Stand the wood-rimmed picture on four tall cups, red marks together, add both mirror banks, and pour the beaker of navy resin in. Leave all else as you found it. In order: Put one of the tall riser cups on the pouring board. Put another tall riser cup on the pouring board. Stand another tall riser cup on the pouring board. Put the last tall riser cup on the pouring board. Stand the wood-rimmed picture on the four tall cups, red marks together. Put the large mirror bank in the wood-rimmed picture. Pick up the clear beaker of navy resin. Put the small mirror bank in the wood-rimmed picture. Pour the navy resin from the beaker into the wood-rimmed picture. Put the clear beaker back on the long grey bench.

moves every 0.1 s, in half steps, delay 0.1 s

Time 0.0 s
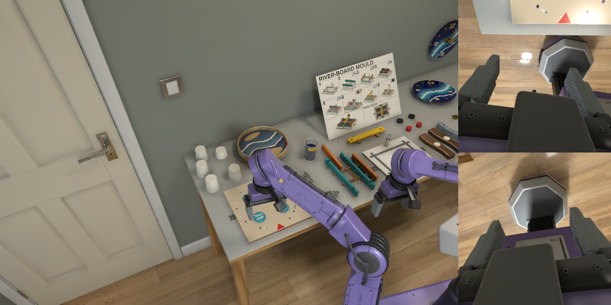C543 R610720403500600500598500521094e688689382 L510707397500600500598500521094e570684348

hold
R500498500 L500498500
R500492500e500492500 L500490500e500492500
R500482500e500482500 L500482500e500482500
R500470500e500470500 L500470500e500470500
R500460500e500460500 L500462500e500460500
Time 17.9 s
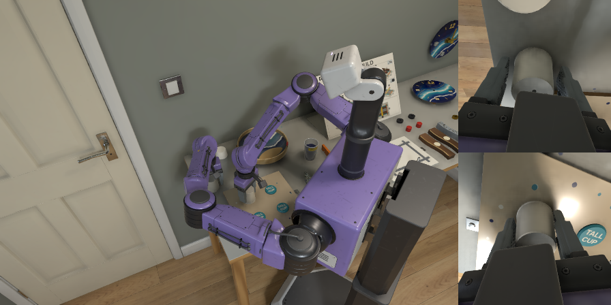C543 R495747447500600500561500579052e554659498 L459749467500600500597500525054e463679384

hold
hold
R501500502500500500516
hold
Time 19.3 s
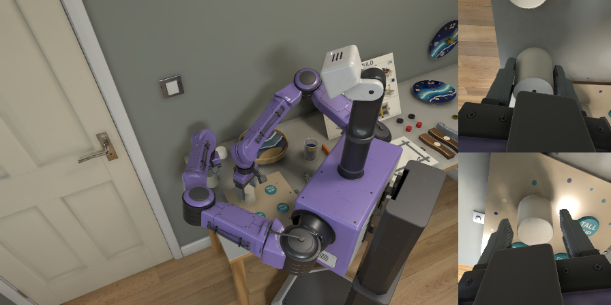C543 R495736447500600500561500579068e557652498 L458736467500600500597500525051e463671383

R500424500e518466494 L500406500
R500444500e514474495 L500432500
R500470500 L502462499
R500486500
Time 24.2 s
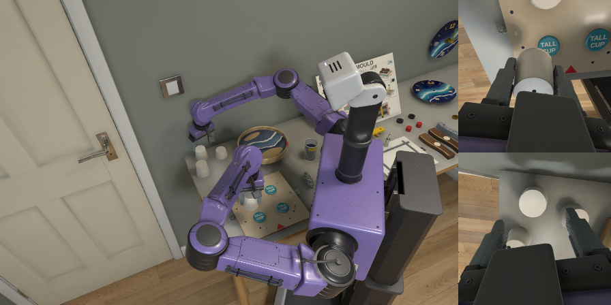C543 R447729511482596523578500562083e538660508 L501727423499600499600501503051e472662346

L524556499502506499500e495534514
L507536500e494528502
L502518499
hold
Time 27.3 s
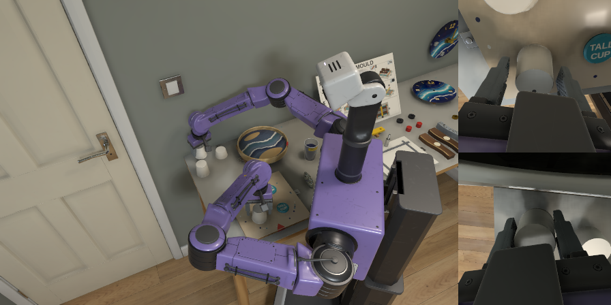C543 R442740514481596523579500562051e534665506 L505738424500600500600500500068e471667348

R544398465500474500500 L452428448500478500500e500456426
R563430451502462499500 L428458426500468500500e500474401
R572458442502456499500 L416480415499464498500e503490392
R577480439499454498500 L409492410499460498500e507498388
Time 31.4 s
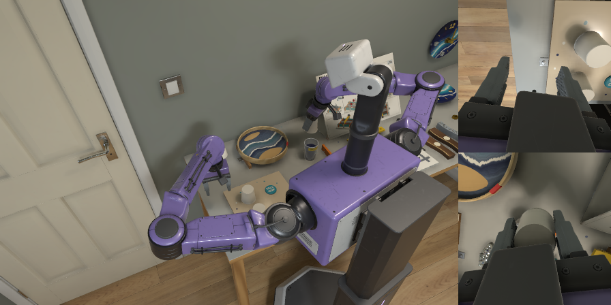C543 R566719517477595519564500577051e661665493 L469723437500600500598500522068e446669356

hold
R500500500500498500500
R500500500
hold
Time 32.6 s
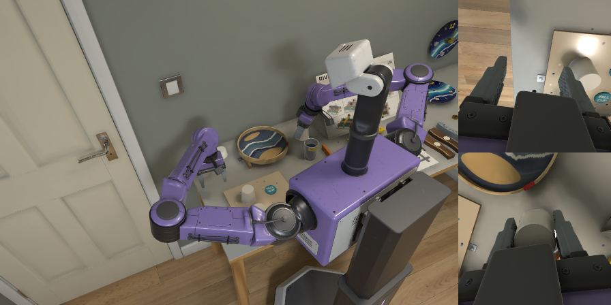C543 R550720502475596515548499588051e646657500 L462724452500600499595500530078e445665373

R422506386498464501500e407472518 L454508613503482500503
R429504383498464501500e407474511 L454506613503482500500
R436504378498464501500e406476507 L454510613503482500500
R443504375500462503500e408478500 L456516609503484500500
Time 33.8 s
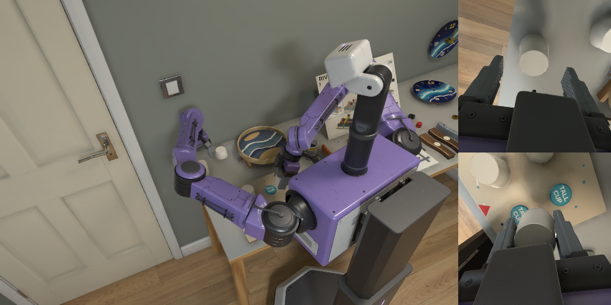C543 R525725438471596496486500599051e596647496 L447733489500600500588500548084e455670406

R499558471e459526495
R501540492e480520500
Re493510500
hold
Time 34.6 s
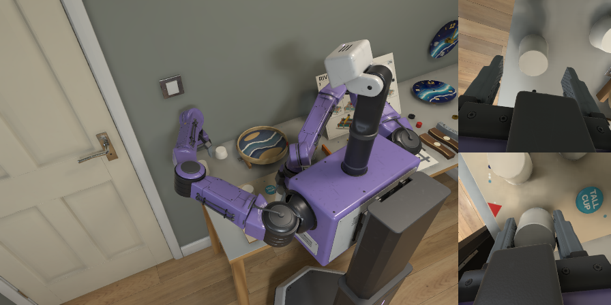C543 R525735432471595494481500598051e591651496 L447733489500600500588500548078e455670406

R502540499 L502564499
R502544499e482526503 L500574500
R502540499 L500568497
R502534499 L502552499
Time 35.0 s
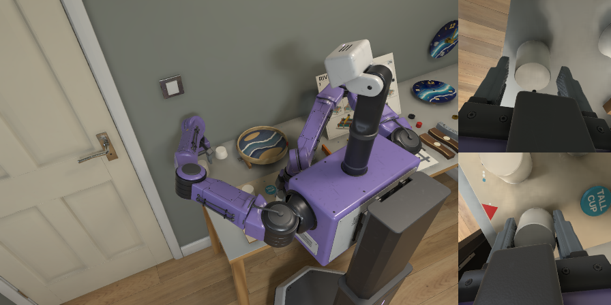C543 R526742432471595494481500598051e588655496 L447745489500600500588500548069e455675407

R502526499 L502530499
R501520502
R501512502
R502508499
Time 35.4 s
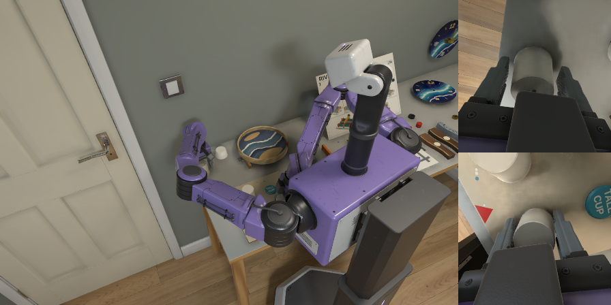C543 R526746432471595494481500598051e586657496 L447749489500600500588500548069e455676407

hold
L500498500500500500480
hold
hold
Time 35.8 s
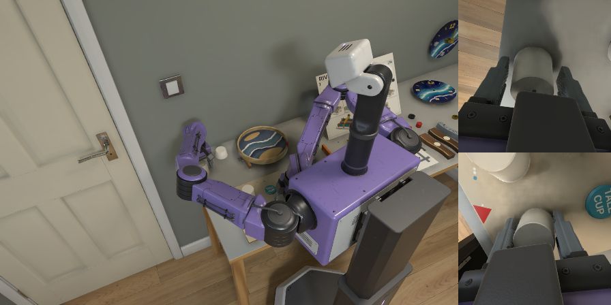C543 R526746432471595495481500598051e586657496 L447749489500600500588500548053e455676407

hold
R500502497500500500517
hold
hold
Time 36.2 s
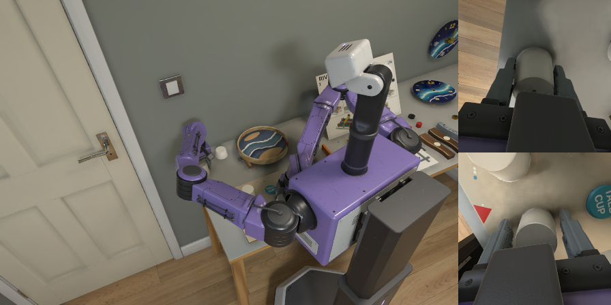C543 R526747432471595495481500598068e586657496 L447749489500600500588500548051e455676407

hold
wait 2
R500480500 L500482500
R500458500 L500460500e498486494
R500424500e529462499 L500424500e497472490
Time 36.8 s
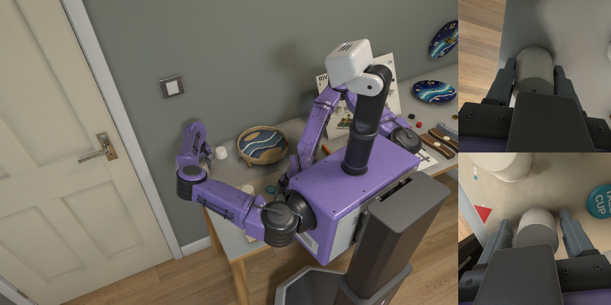C543 R526745432471595494481500598068e587655496 L447748489500600500588500548051e455675407

R502404506499502498495e542454499 L505402496e498462487
R506408532499512496500e557456503 L525390489500494500500e496448481
R510430565501524494493e567466510 L548400477499488498500e494446472
R515460591501534492500 L575428467499482498500
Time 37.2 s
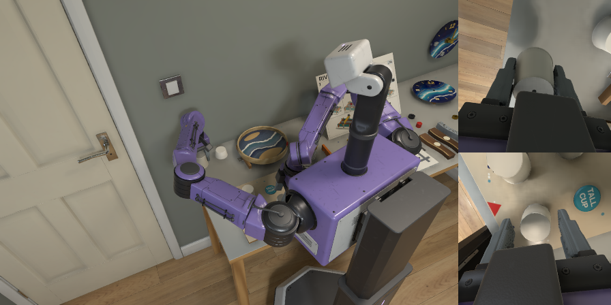C543 R526730435472596495485500599056e596648497 L449731488500600501587500550051e454667403

R515482605500538490494 L595458458499478498500
R517498611500542490500 L609482450499474498500
R517502614500544490493e559504514 L614494446499472498500e495470469
R518502613500544490500e554506513 L617500447499472498500e499474478
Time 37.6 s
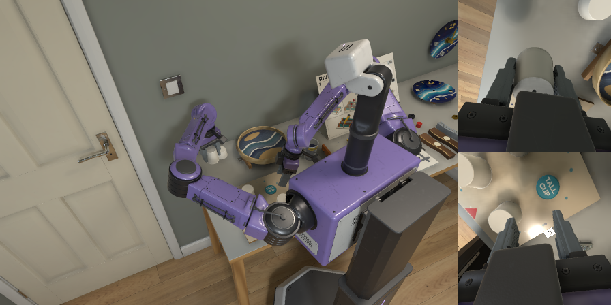C543 R529726454476597502509501600043e608646499 L466723480500600501579500561051e452659397

R520500612497544490496e550508511 L617502447499472498500e502474486
R518500613497542490500e545504507 L617502447499472498500e507470492
R517500611499542491497e538506504 L617502447499472498500e512468499
R519502610499542491500e532506504 L617502447499472498500e516466505
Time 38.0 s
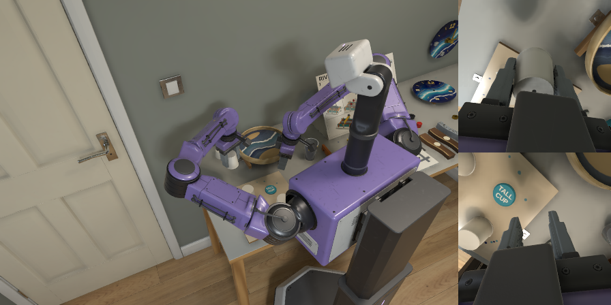C543 R532727473483598505535501594036e617648501 L486723471500600501568500574051e453654395

R519500610496544491500e527506503 L617502447499472498500e522464513
R519500610496544491500e522506503 L617504447499472498500e526464518
R517500609496542491500e515508504 L615510448499474498500e529466526
R517500609495542494500e511508505 L600528454499478498500e529478533
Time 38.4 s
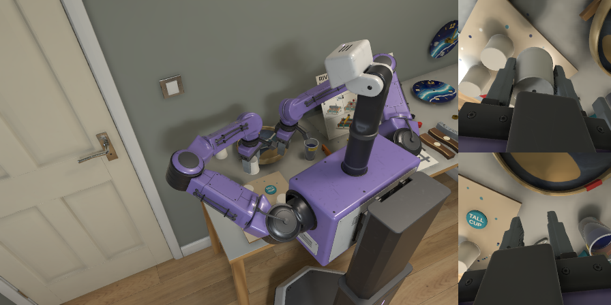C543 R535727493490599506558501581036e621649502 L506723462500600501554500584051e458648397

R517500609495542494500e505508504 L580548464499482498500e526492538
R517500609495542494500e500510503 L551560478499488498500e516510535
R516502607494542492500e494512505 L525556489e507518527
R515502608492542493500 L506538495e501516514
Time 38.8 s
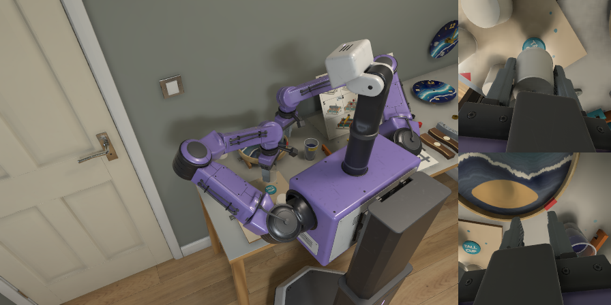C543 R539727512496600504577501564036e621651502 L519731456500600500546500589051e461648403

R514506601494540495500 Le499508506
R512518578495532496500
R508526549498520497500
R504522522
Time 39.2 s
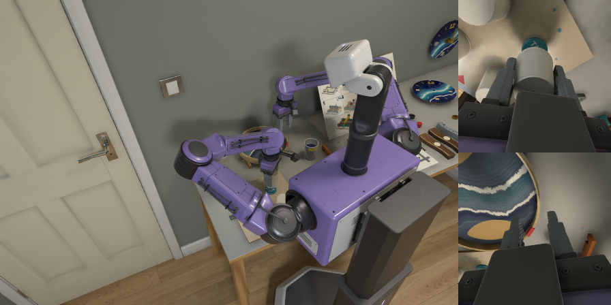C543 R541729529500600500589500545036e618654504 L520735456500600500545500589051e461649404

R500510507
hold
R500500500501500502500
hold
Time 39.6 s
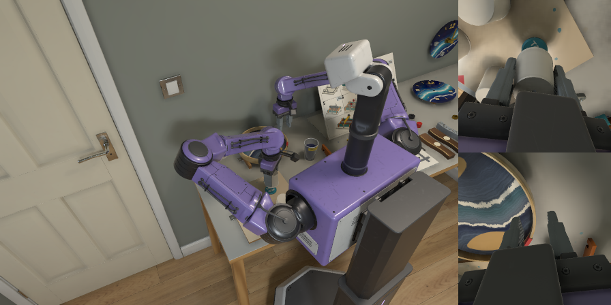C543 R541731530500600500590500543036e618655504 L519735456500600500545500589051e461649404

hold
L498512501
L498526501
L497542500
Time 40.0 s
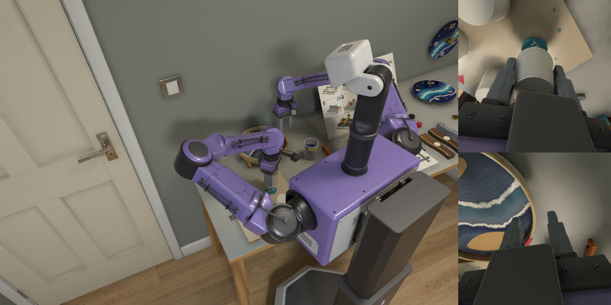C543 R541731531500600500590500543036e618655504 L519736456500600500545500589051e461650405

L497548500e496526515
L497542500e494528512
L498532501
L500524500
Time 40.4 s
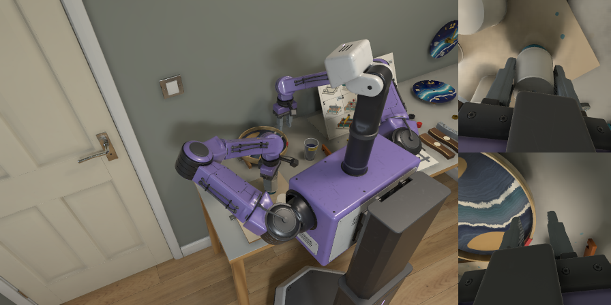C543 R541731531500600500590500543036e618655504 L519743456500600500545500589051e460654407

L502520499
L502514499
L500508500500500500517
hold
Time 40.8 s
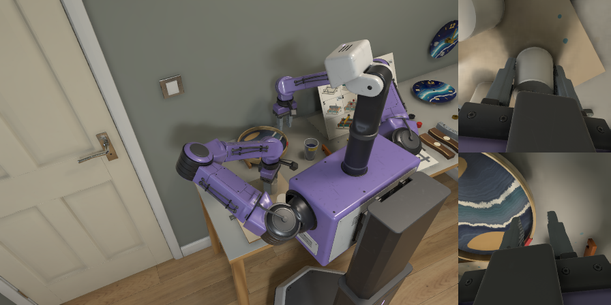C543 R541731530500600500590500543036e618655504 L519747456500600500545500589051e461655408

hold
hold
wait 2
L500478500
L500456500
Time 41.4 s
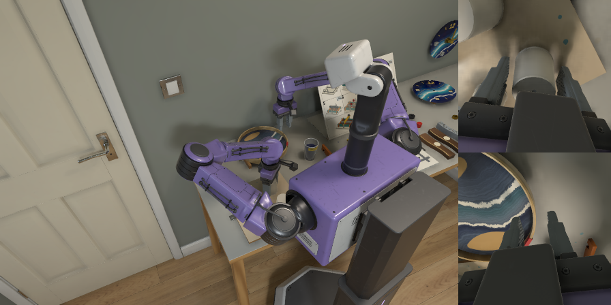C543 R541731531500600500590500543036e618655504 L519747456500600500545500589068e461655408

L500422500e500462473
L496402505500500500493e501458467
L482408533500506500500e502470479
L466432565500510500492e504492499
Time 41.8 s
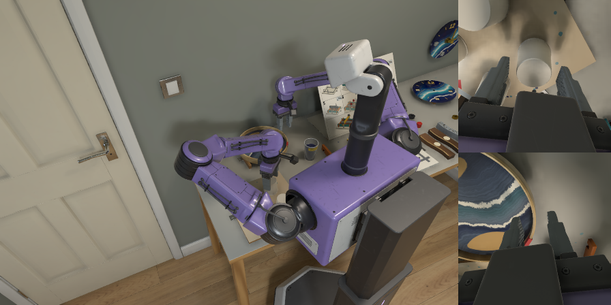C543 R541731531500600500590500543036e618655504 L519733457500600500545500589061e461648403

L452464594500514500500e508514524
L446486609500516500492e511528539
L442496614500518500500e515536548
L439500614500518500492e521538552
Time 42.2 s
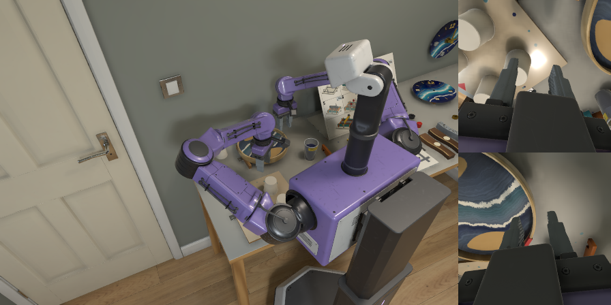C543 R541731531500600500590500543036e618655504 L510727473501600500553500585045e462652408

L439504614501518502500e526540556
L443508609501518502500e530540555
L457520583501514502500e526540546
L473528554
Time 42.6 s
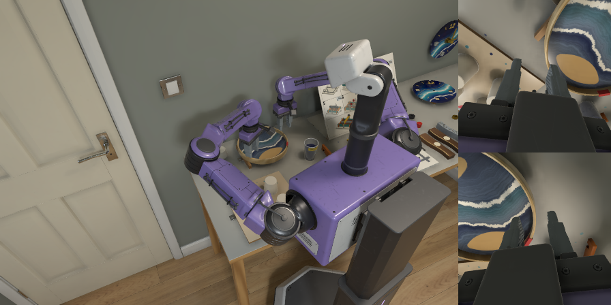C543 R541731531500600500590500543036e618655504 L500727492501600499562500579037e467659418

L486524525503504500500
hold
hold
L500500500501500502500
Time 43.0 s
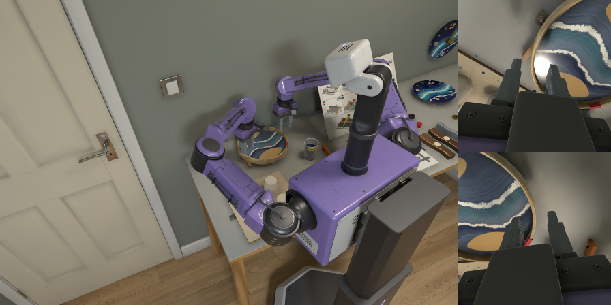C543 R541731531500600500590500543036e618655504 L498731497501600500564500577037e468661420

hold
R500502500500500500497 L501502502500500500496
R500514500 L500514500
R498530501500500500496 L500530500500500500495
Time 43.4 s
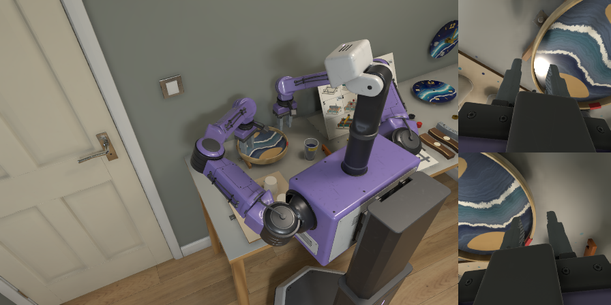C543 R541731531500600500590500543033e618655504 L498731497500600500564500577033e468661420

R500548503 L500550500
R499558506 L501560502500498500500
R501556504500498500500 L501556502e499532508
R498544501 L501542502
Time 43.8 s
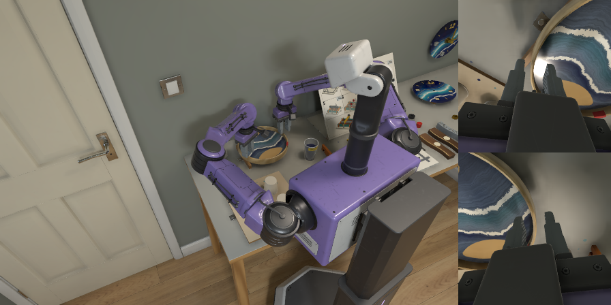C543 R541739531500600500590500543029e616658505 L498739498500600500564500577028e468666421

R500524500 L500524500
hold
hold
hold
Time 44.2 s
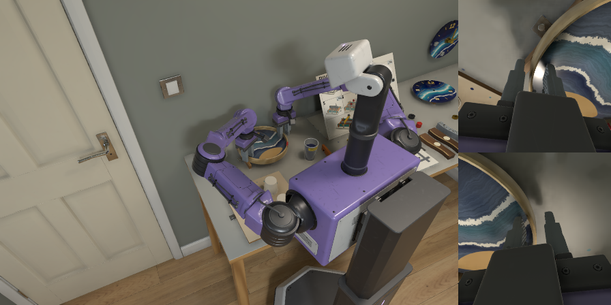C543 R541744531500600500590500543029e615660505 L498744498500600500563500577028e468668422

R500500500500500500471 L500500500500500500472
hold
hold
hold
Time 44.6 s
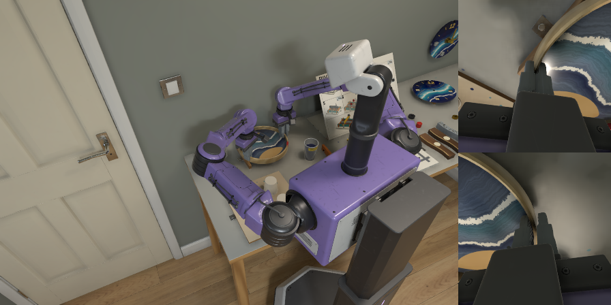C543 R541744531500600500590500544006e615660505 L498744498500600500564500577005e468668422

hold
hold
R501486502e506500501 L499486498
R501470502 L499470498
R501444502 L499442498
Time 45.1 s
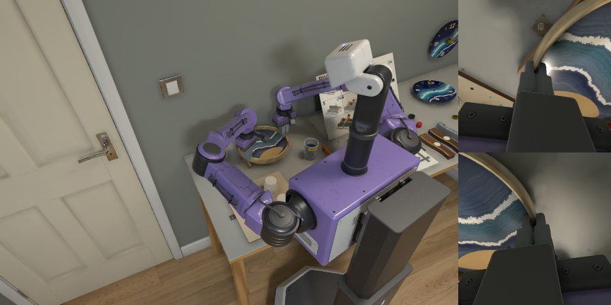C543 R541742531500600500590500544006e616660505 L498742498501600500564500577005e468667422

R503422500 L499422498
R502408499e511464487 L499406498e501458487
R503406500e511464487 L499406498e503460488
R501422502e507472490 L499422498e503468490
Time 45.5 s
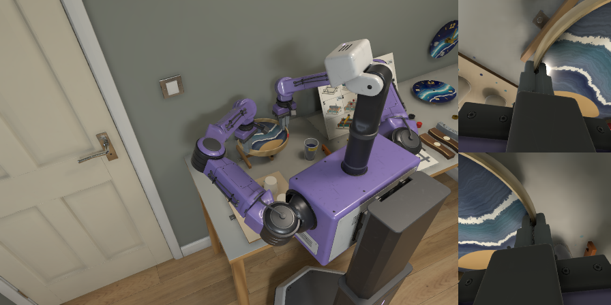C543 R541728531500600500590500544007e618654503 L498728498500600500564500577005e469660420

R501442502 L499442498
R501468502 L499468498
R501484502
hold
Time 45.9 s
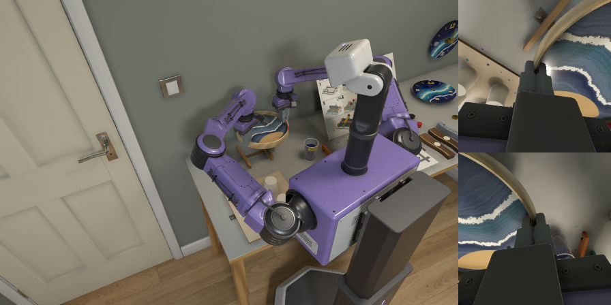C543 R541721531500600500590500544006e618651502 L498721498500600500564500577005e469657419

hold
L499496498 B499500499
B491500494
R503496500 B477500484
B462501473
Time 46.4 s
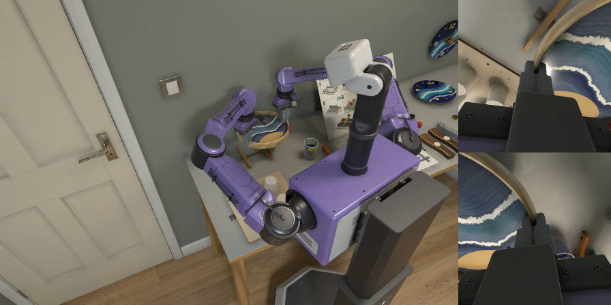C543 R543722530500600499590500543006e623651498 L500721497501600499565500576005e472656417

R512490493 L509490491 B451502464
B445502460
L505492494 B445502462
B450502466
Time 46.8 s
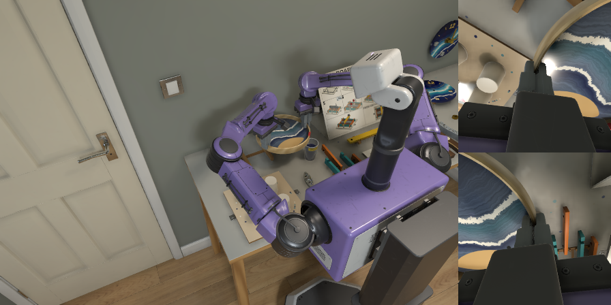C543 R571720514499600500594501533006e647651473 L524720485500600500572500569005e488656410

B461501474
B476500485
R496500505 L492500503
hold
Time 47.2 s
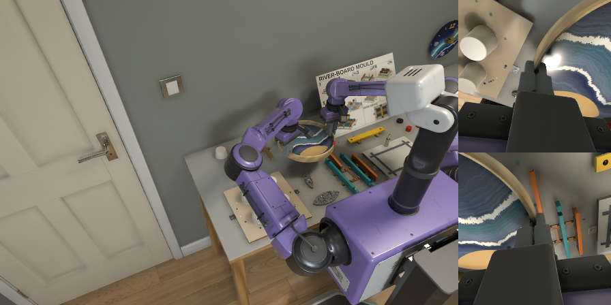C543 R587720501499600500596500527006e657651459 L538720476500600500577500564005e495656405

hold
hold
hold
R493496478500504500500 L491496487500504500500
